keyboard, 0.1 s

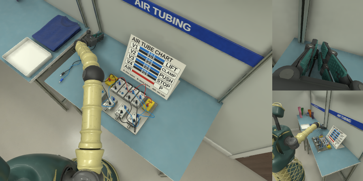R -296 1152 1053, 54 40 74, 81 0 -59, 12. Base. Camera 1191, 0 90 43, 100 0 0

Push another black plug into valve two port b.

> d4 r22 s9 e2 j1 x12
